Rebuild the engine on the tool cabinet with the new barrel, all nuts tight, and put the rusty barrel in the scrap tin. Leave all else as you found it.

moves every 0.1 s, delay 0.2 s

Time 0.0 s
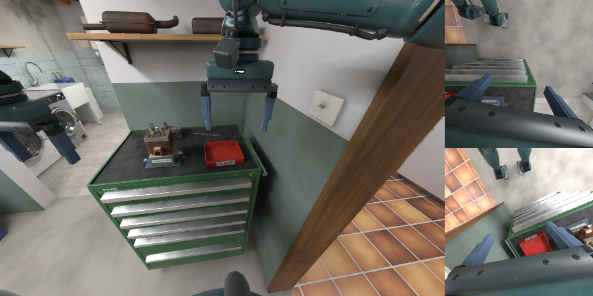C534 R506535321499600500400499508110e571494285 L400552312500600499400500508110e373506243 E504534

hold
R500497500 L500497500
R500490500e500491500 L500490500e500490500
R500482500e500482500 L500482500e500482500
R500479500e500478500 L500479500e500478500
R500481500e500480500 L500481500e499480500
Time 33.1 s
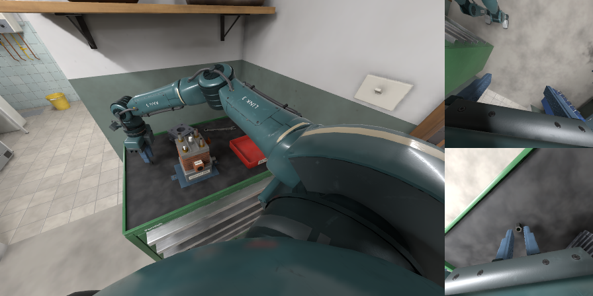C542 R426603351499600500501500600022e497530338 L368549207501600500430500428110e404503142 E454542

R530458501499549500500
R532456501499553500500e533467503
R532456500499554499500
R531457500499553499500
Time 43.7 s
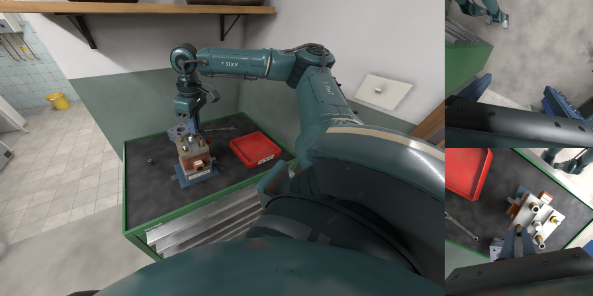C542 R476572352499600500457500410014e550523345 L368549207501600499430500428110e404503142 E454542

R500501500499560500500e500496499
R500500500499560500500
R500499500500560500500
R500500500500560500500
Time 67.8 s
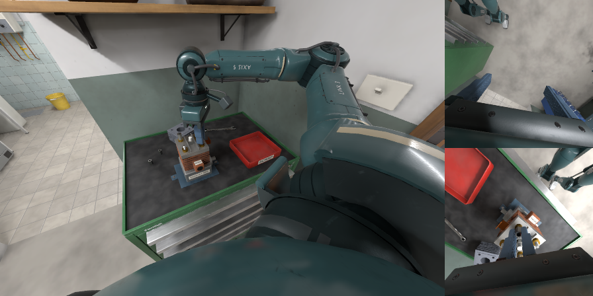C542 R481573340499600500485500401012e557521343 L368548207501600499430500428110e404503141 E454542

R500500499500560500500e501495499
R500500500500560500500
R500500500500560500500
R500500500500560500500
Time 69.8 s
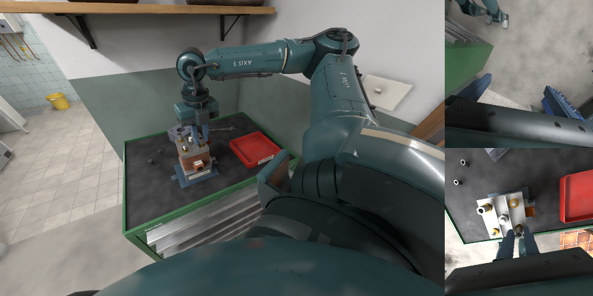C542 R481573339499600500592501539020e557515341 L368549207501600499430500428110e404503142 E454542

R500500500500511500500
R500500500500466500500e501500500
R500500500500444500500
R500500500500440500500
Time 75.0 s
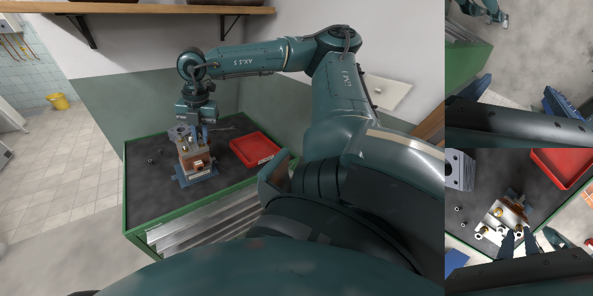C542 R482573339499600501596502472020e557513341 L368549207501600499430500428110e404503142 E454542

R500499500500466500500
R500499500500444500500
R500499500501439500500e500503501
R500499500501439500494
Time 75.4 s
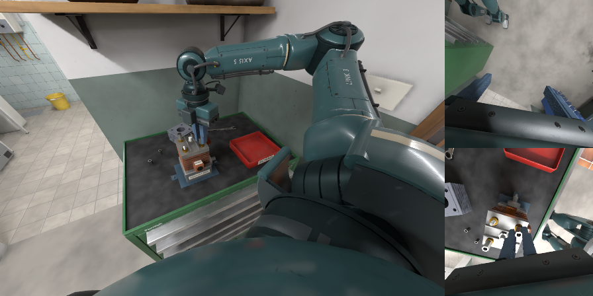C542 R481573339499600500589501455014e557513341 L368549207501600499430500428110e404503142 E454542

R500499500500440500500
R500499500500440500500e500503501
R499499500500440500500
R499499500500440500500
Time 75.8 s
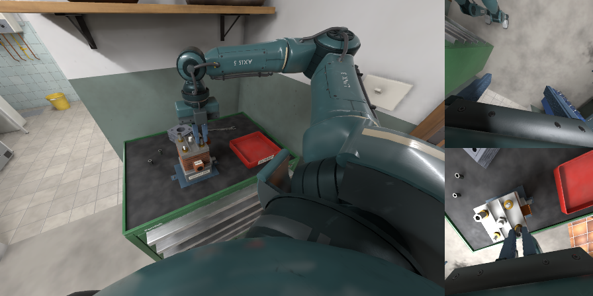C542 R482573339499600500591501542014e557515341 L368549207501600499430500428110e404503141 E454542

R499499500500440501500e500504501
R499499500500439501500
R499499499500439500500
R499499499500439500500e500503501
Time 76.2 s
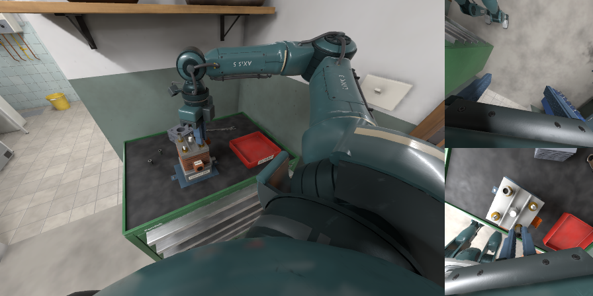C542 R482573339499600500525500597014e557517342 L368549207501600499430500428110e404503141 E454542

R499499499500440501500
R499499499500440501500e500501500
R499499499500440500500
R499499499500440500500
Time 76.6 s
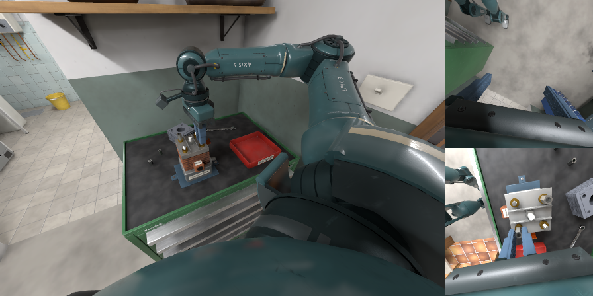C542 R482573340499600500439499579014e557519342 L368549207501600499430500428110e404503141 E454542

R499499499500439500500
R499499499500439500500e500501500
R499498499500440500500
R500498499500440500500
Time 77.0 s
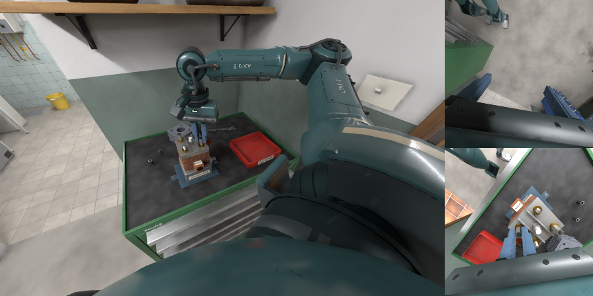C542 R482573340499600501400499502014e557520343 L368549207501600499430500428110e404503141 E454542

R500499499499439500500e500503501
R500499499500440500500
R500498499500444500500
R500499500500464500500
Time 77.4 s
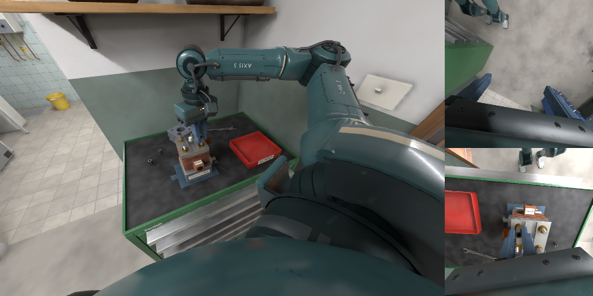C542 R482572340499600500436500423014e557521343 L368549207501600499430500428110e404503141 E454542

hold
R500500500500498500500
hold
hold
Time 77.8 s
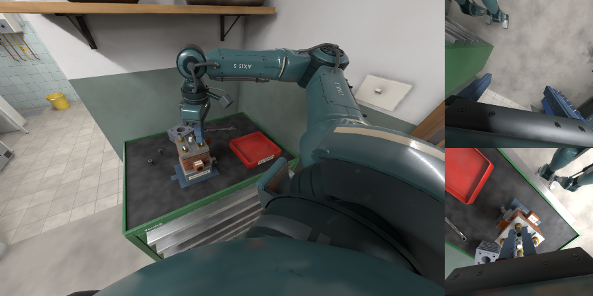C542 R481571340499600500484500401014e557522343 L368549207501600499430500428110e404503142 E454542

R499488500500502500500e498491498
R496477501500506500500e495487498
R487477504500517500500
R477484508500530499500
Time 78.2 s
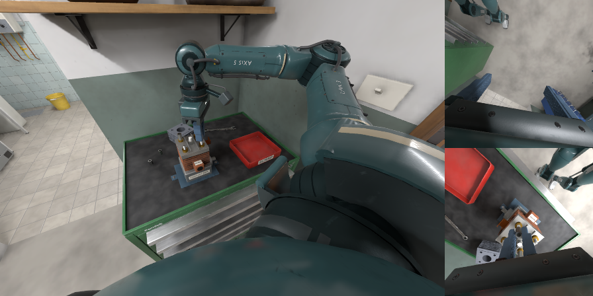C542 R481568340498600500483500402014e557521343 L368549207501600499430500428110e404503141 E454542

R468491512500543500500
R462496514500551500500e464487502
R460498514500554500500e461486500
R460500514501554500500e461488498
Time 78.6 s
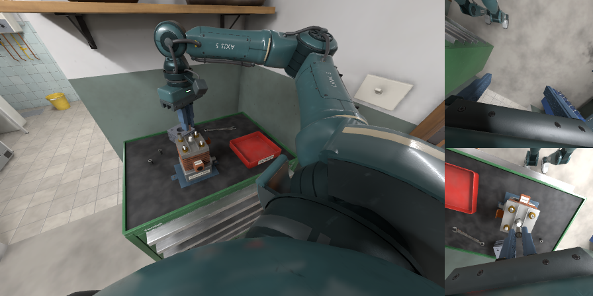C542 R470562343499600500437499422014e547515344 L368549207501600499430500428110e404503142 E454542

R465505513501548501500e466493497
R469510511500542501500
R470522511500541501500
R468534512500543500500
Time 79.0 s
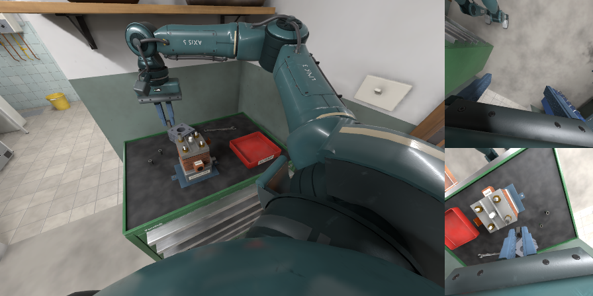C542 R454563349499600500401499486014e531510343 L368549207501600499430500428110e404503142 E454542

R467540512501544500500
R469542511501544501500e466514496
R477543508501545501500
R487543505500546501500
